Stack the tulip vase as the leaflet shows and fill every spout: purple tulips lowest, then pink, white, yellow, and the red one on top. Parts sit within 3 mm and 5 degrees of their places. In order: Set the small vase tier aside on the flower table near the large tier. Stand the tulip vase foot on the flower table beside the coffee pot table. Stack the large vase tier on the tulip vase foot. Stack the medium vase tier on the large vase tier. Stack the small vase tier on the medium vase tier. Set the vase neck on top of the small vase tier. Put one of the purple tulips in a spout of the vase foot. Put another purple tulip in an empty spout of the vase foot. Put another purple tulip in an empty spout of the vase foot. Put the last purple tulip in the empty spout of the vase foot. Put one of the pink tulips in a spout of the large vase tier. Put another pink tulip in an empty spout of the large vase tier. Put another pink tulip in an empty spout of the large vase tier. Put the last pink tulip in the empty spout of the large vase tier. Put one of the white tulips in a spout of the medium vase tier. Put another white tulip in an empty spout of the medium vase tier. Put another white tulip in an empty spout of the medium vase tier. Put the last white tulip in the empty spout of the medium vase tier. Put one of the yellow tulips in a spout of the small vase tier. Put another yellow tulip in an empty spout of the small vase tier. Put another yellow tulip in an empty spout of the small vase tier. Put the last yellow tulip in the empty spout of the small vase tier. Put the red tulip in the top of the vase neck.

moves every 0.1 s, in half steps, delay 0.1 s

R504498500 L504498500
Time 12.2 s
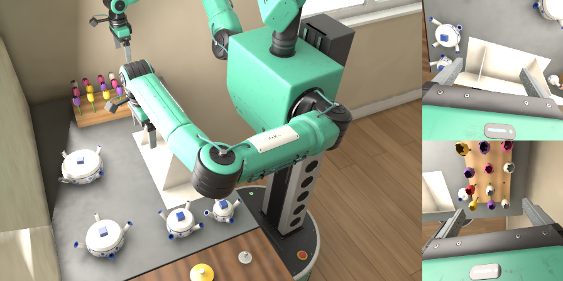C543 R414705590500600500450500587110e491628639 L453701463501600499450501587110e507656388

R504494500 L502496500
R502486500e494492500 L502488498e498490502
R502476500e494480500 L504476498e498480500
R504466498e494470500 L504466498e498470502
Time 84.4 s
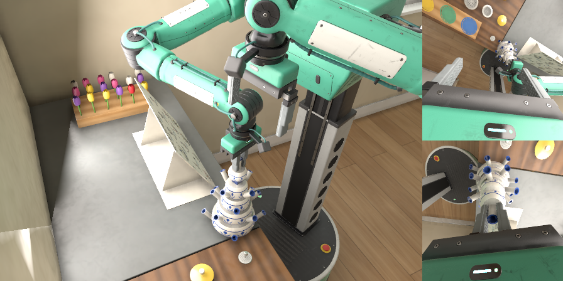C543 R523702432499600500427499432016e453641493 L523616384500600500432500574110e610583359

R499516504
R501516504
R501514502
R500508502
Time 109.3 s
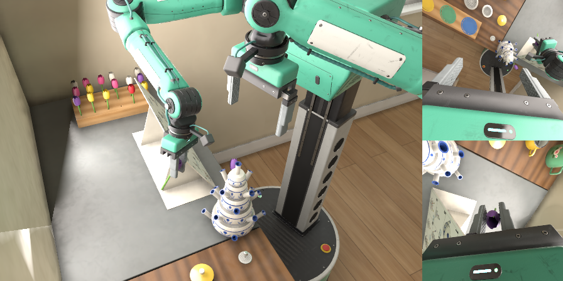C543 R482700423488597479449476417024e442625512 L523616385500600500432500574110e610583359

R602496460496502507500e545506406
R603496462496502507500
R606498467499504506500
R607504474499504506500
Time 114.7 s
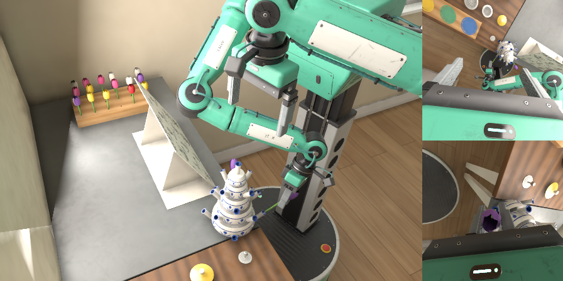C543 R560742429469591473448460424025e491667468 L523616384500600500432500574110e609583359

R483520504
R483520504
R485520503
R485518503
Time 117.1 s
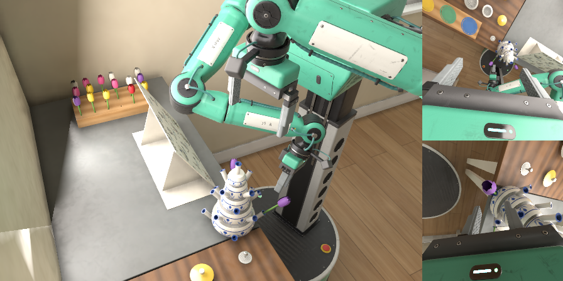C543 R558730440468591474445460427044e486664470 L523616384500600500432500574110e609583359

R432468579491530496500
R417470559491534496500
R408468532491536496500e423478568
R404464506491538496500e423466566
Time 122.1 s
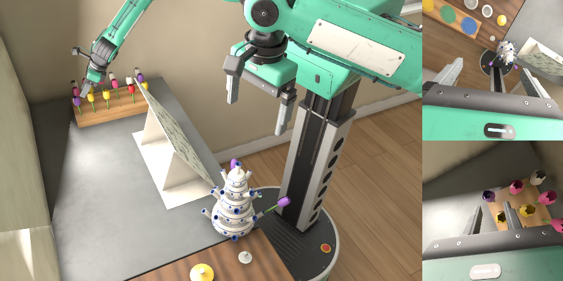C543 R377728554446584492486500599041e462626610 L522616385500600500432500574110e610583359

R505496495
hold
hold
hold
R489506495506500501500
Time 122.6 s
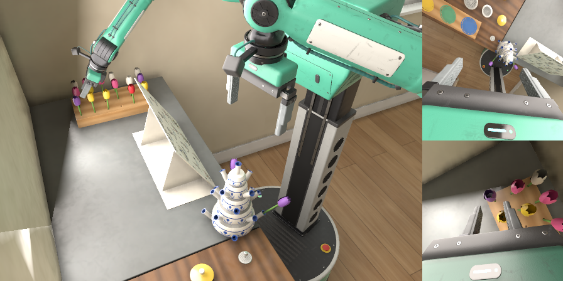C543 R377728554446584492486500599041e462626610 L522616385500600500432500574110e610583359

R475518492510500502497
R469530491508500502500
R468536495506500501497
R474536496
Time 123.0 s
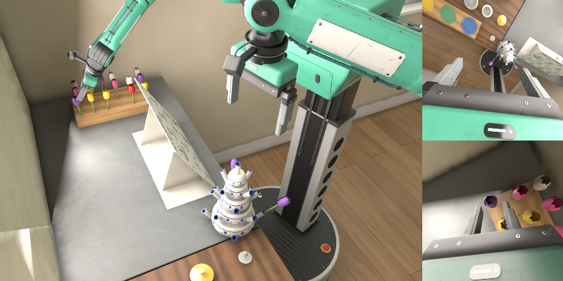C543 R372732553446584496486495599038e459630605 L522616385500600500432500574110e610583359

R480530497502500500497
R486526499
R490520500500500502497
R494510499
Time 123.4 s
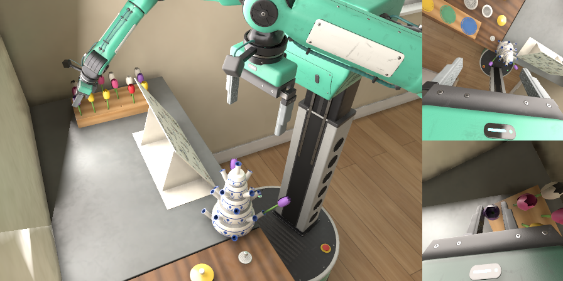C543 R367740552446584498486493599032e455636600 L522616385500600500432500574110e610583359

R500500500500500500497
hold
hold
hold
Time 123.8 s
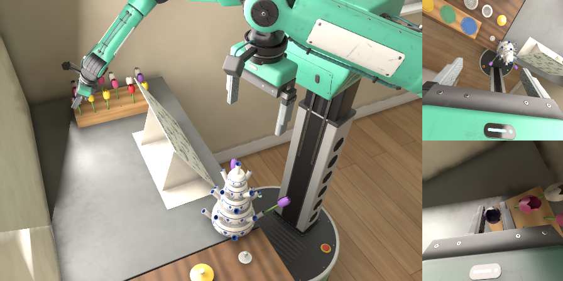C543 R366741552445584498486494599027e455637599 L522616385500600500432500574110e610583359

R502494499
R502480499
R503460497500500500497
R505442497500500500496
R508430494500500500509
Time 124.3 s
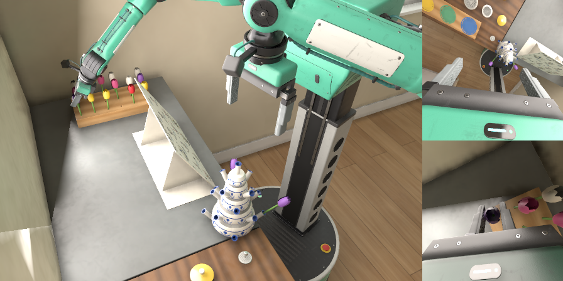C543 R366738551445584498486494599027e455636600 L522616385500600500432500574110e610583359

R516424477502498500497
R526426457504494499500
R541436438507490496500
R553446424508488494496
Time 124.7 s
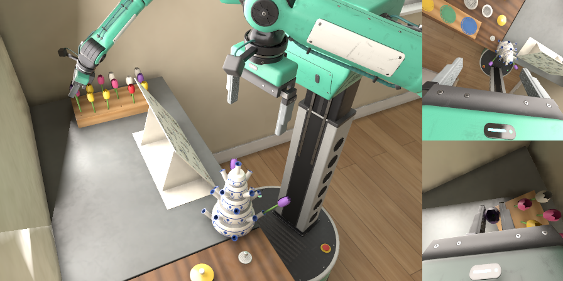C543 R369723547446584498484492598025e458630604 L522616385500600500432500574110e610583359

R559454415510486492509
R562462412510486492500
R564470410510484492497e477504468
R566476413510484492509
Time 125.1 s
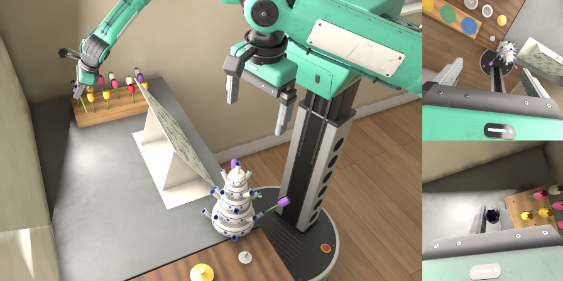C543 R380713529450587499474487596024e456630602 L522616385500600500432500574110e610583359

R566480411510484492500
R568486411510482492500
R568490409510482492500
R568494409511482490500
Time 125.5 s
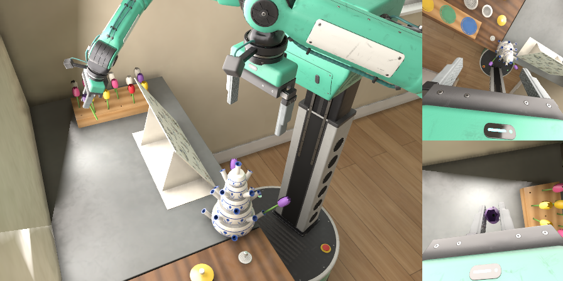C543 R394709511455589500462481590024e451632594 L522616385500600500432500574110e609583359

R568498411511480490500
R570500412511480490500
R570502412511480490500e472518419
R570504412511480490500
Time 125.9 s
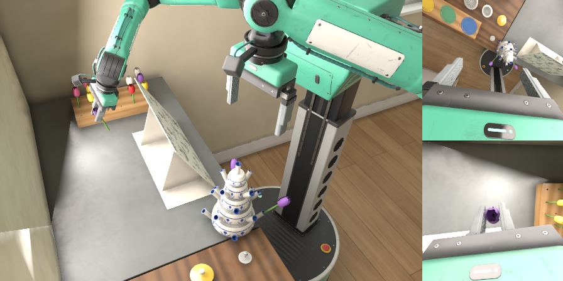C543 R408709491462592501448478582024e445637581 L522616385500600500432500574110e609583359

R570504412508480492500
R569508413508480492500
R569508413509478490500
R569510413509478490500e490518403
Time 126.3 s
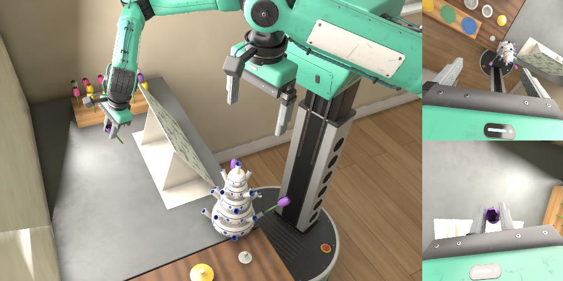C543 R423710472468595502435476572024e441641563 L522616385500600500432500574110e610583359

R571510414507480489500e494514402
R571510416507480489500
R573512416507478489500
R573514416507478489500
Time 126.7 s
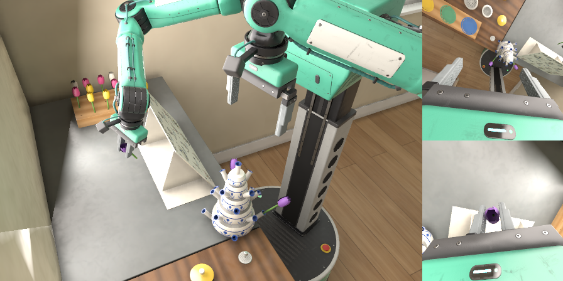C543 R438713454475597504423478559024e440645544 L522616385500600500432500574110e610583359

R572514418506478491500
R574516419504478491500e521516402
R576518419505478489500e527514404
R576520421505480489500e532516407
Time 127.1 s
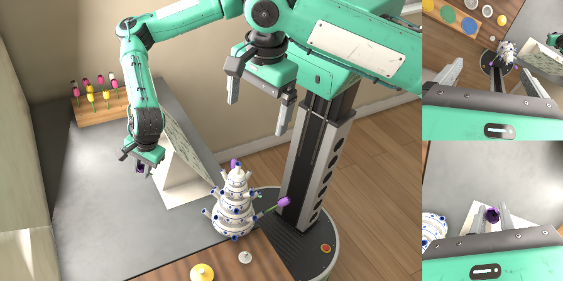C543 R453717436481598505413481545024e443649524 L523616385500600500432500574110e610583359

R575522423504480491500
R577524425502480490500
R578524428502480490500
R582526431502480490500
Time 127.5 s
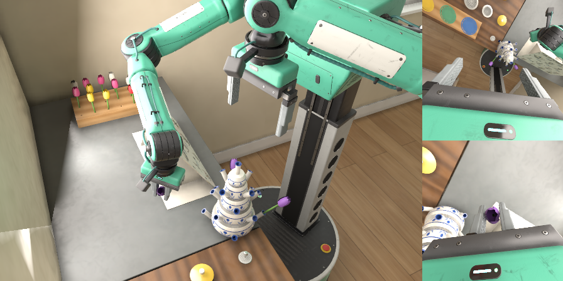C543 R470722419488599507406487530024e451653504 L523616384500600500432500574110e610583359

R583524433502480490500e556516419
R585522436502482492500e559512421
R588522438500482492500e562514426
R593520444500484492500
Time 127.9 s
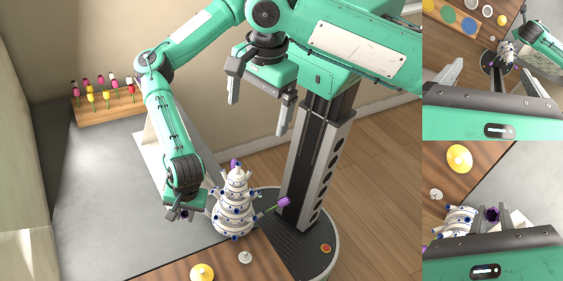C543 R487727404494599508402493516024e463657488 L523616384500600500432500574110e610583359

R596518448500486492500
R597514455499486494500
R589510463499490496500
R579506471501494496500
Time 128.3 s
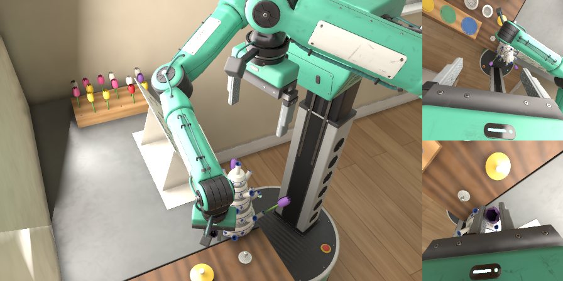C543 R508732392499600509400499505024e477660474 L523616384500600500432500574110e610583359

R560504481500498498500
R542502489e532498477
R519500496
hold
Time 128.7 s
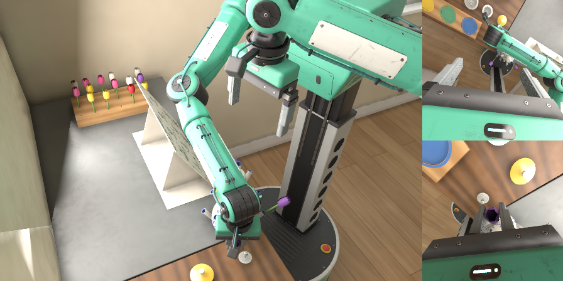C543 R521733387500600509400500502024e487662468 L523616384500600500432500574110e609583359

hold
hold
hold
hold
R501498506
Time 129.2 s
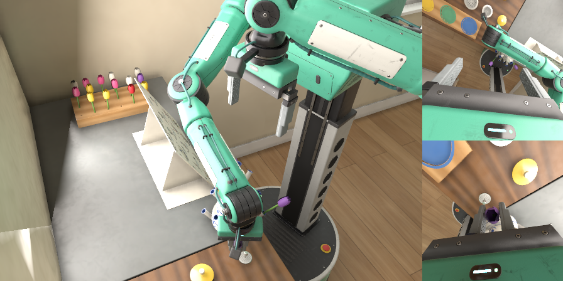C543 R522733387500600509400500502024e488661467 L523616384500600500432500574110e609583359

hold
R499498506
hold
hold
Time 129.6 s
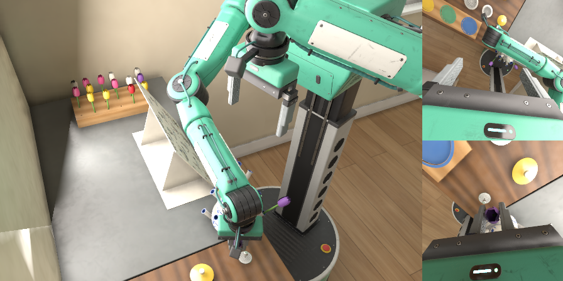C543 R522733387500600509400500502024e487661468 L523616384500600500432500574110e610583359

hold
R500506508498500501500
R501512515495498503500
R501518521495498503500
R503518521496498501500
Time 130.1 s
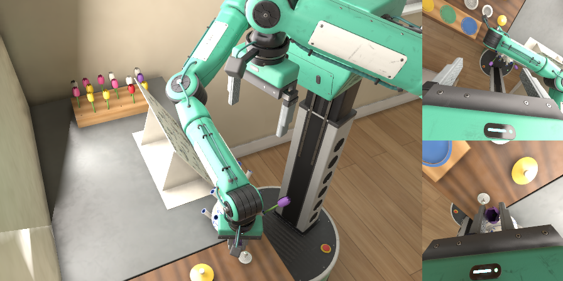C543 R522735389499600507400499501024e486662469 L523616384500600500432500574110e609583359

R501520521
R499520520
R501520521
R501520521
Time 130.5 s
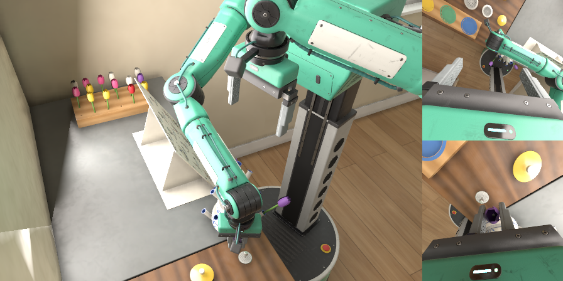C543 R522740393499600505400499501024e484665472 L523616384500600500432500574110e610583359

R501520521
R500518518
hold
R501502504
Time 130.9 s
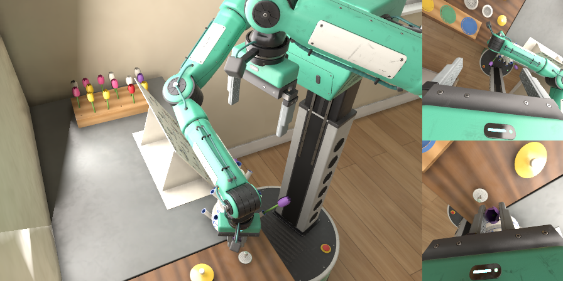C543 R522744396498600505400498501024e483668475 L523616384500600500432500574110e610583359

hold
R501500504
R501500504500500500518
hold
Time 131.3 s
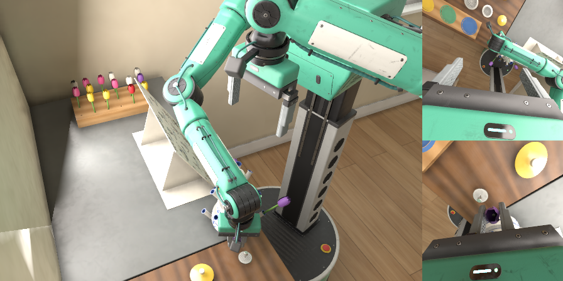C543 R522745396498600505400498501024e483668475 L523616384500600500432500574110e610583359

hold
hold
R500494502
R500478502
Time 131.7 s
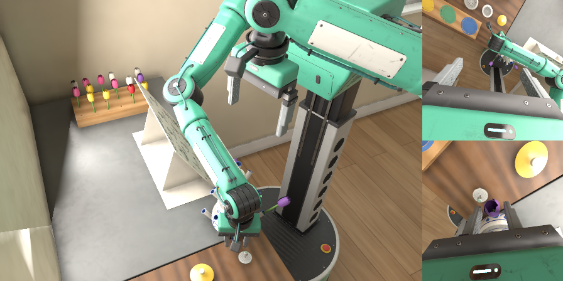C543 R522745396498600506400498501042e483668475 L523616384500600500432500574110e609583359

R500458502e489480493
R500434500e484468490
R500416500e480460489
R501408502
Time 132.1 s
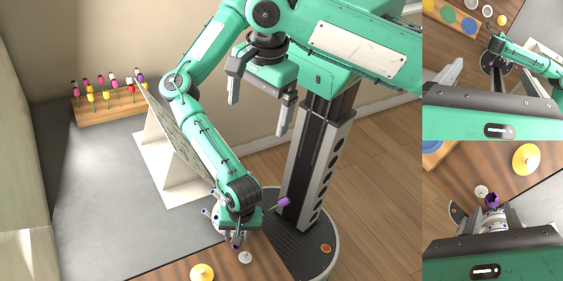C543 R522735396498600505400498501042e481665474 L523616384500600500432500574110e610583359

R501412502
R501432502
R500454502
R499476504
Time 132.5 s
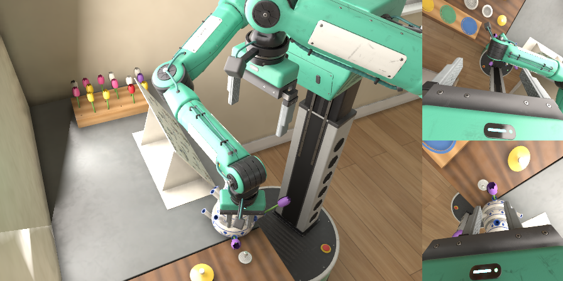C543 R522719395498600505400498501042e476657473 L523616384500600500432500574110e610583359

hold
hold
hold
R501498502e498482491
Re493458484
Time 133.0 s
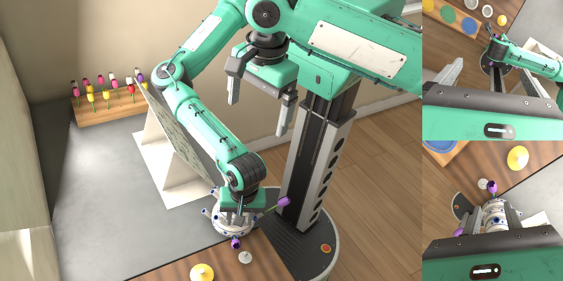C543 R522717395499600505400499501042e476656473 L523616384500600500432500574110e610583359

R501498502e490440481
Re492434480
Re497432479
R501496504500500500500e500436482
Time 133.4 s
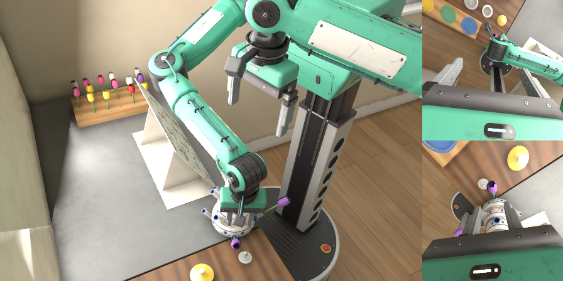C543 R522717395498600505400498501042e474645470 L523616384500600500432500574110e610583359

Re503456486
R499498504
hold
hold
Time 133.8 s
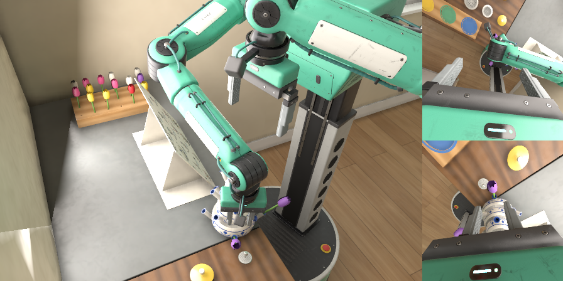C543 R522717395498600505400498501042e474635467 L523616384500600500432500574110e610583359

hold
R490492516
R478486532
R462478551500506502500
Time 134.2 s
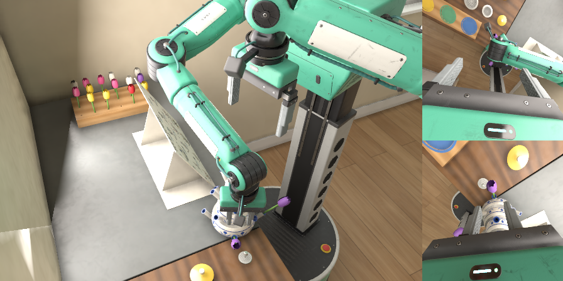C543 R522716396498600506400498501042e473635468 L523616384500600500432500574110e610583359

R451472569501514502500e445476549
R444470583503522505500e442466556
R442474591504528507500
R447482596504532509500
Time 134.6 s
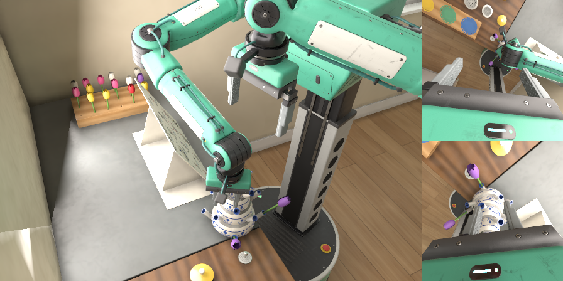C543 R512711409497600506401496510042e461629479 L523616385500600500432500574110e609583359

R456492603504536511500
R465502607504536511500e458490566
R473514607504536511500e466494560
R479524606504538511500
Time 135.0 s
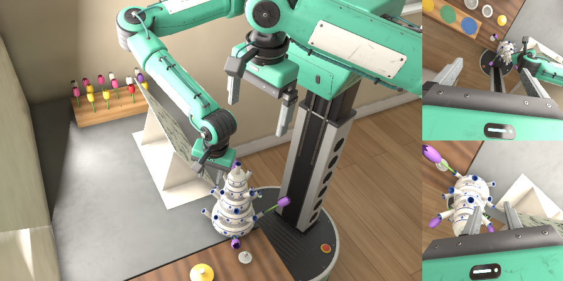C543 R502710430491599510407488534042e450625493 L523616384500600500432500574110e610583359

R485532607502538511500
R488540606501536513500
R490546604501534513500
R491550601501534513500
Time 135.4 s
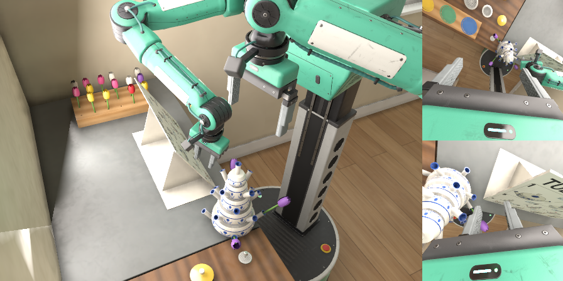C543 R498716453486598513421481558042e444628506 L523616385500600500432500574110e610583359

R491554599499534512500e488532553
R491556599499532512500
R492554597499532512500
R492554597499532512500
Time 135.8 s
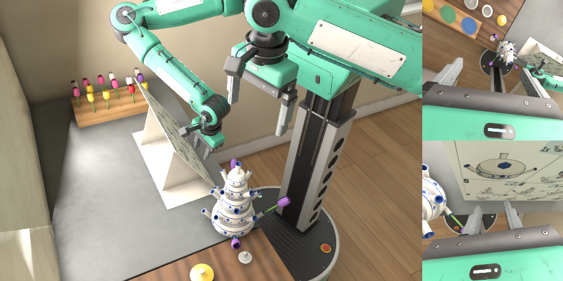C543 R495728473481597517439475575042e441635518 L523616385500600500432500574110e610583359

R491554599497532514500
R491552599497530514500
R491550599497530514500e506550590
R489546600497532514500e510544597
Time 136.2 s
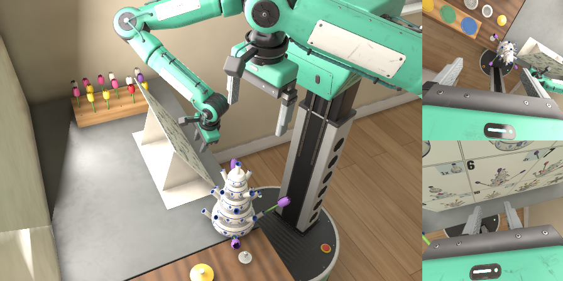C543 R493740494476595520461472588042e440645533 L523616385500600500432500574110e610583359

R487544602497532514500e516540608
R482538603494530515500e521530614
R480534604494532515500e527522621
R476526603494532515500e530506620
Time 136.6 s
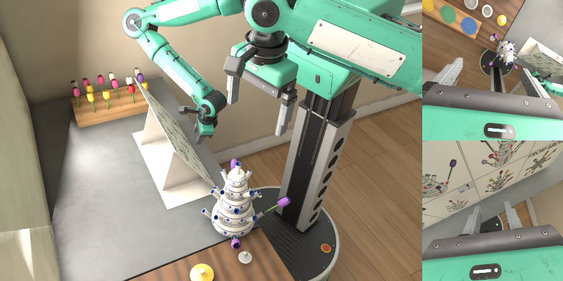C543 R490749516472593523486472595042e444654556 L523616385500600500432500574110e610583359

R471518606494530515500e529488605
R465510605494530517500e530474608
R462502602494530517500e534464609
R456492601494528515500
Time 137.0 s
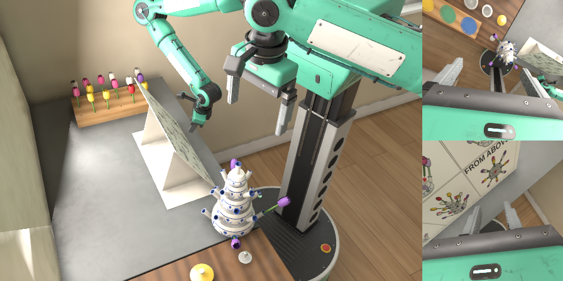C543 R483754538467591526511476596042e450652581 L523616385500600500432500574110e610583359

R453482598492528515500
R448472593492528515500
R445466588494526515500
R444456583494524515500
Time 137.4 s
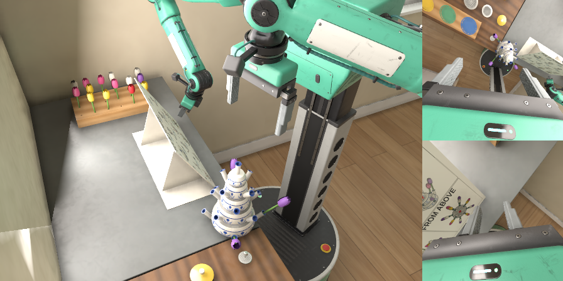C543 R472751559463588529533484593042e458639602 L522616385500600500432500574110e609583359

R441448579492522515500
R436442571493522513500
R434440565493520513500
R427442557495518513500e559444549
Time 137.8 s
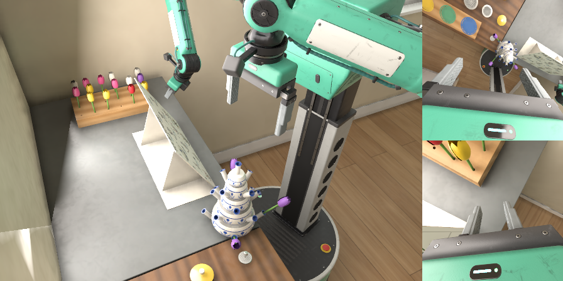C543 R459741576460586531550492586042e469621617 L522616385500600500432500574110e609583359

R420448551495516511500
R419460539496512507500
R425472530
R443484517500502502500
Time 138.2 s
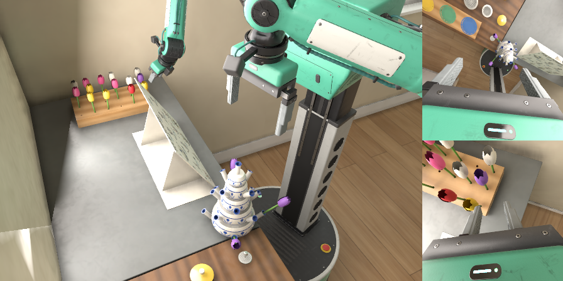C543 R442730587457584533560499580042e480611626 L523616385500600500432500574110e609583359

R461492509500500502500
R481496504
hold
hold
